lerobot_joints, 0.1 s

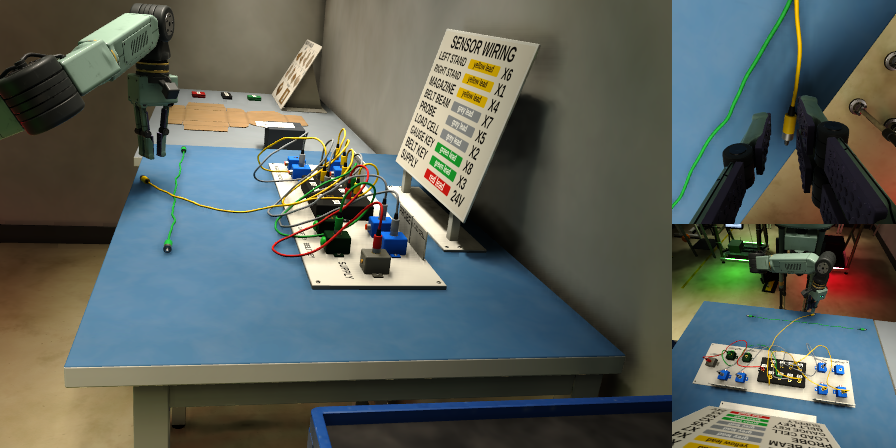R joints 44 110 -67 109 -64 104 131, 626 108 80, 1 -1 -100, -86 -52 0, 20. Torso joints 519. Base. Camera 715 -1257 397, 21 92 -32, 98 -19 9
{"j1.pos": 44.3, "j2.pos": 110.4, "j3.pos": -67.1, "j4.pos": 108.9, "j5.pos": -63.5, "j6.pos": 103.9, "j7.pos": 130.7, "grip.pos": 16, "t1.pos": 519.2, "forward.pos": 0.0, "left.pos": 0.0, "turn_left.pos": 0.0}

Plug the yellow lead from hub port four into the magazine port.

{"j1.pos": 47.4, "j2.pos": 105.9, "j3.pos": -67.0, "j4.pos": 111.1, "j5.pos": -60.3, "j6.pos": 99.1, "j7.pos": 136.7, "grip.pos": 16, "t1.pos": 519.1, "forward.pos": 0.2, "left.pos": -0.2, "turn_left.pos": 0.0}
